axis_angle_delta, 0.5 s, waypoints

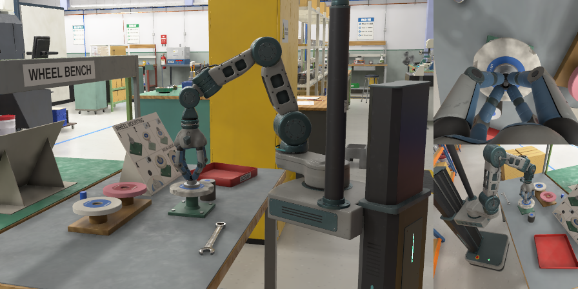R 456 211 130, -1 0 -100, 100 -9 -1, 14, tips 0 -17 156, 17 0 157, 0 16 156, -17 0 156. Base. Camera -748 1356 550, 68 -71 -19, -73 -69 -1

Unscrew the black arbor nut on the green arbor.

position: -0.1 -0.1 0.1; rotation: 0.01 0.00 1.00 68.5; gripper: 0.0; thumb: 0.0 1.0 -0.5; index: -1.5 0.0 -0.8; middle: 0.0 -1.4 -0.8; ring: 1.5 0.0 -0.8
base: 0.0 0.0 0.0
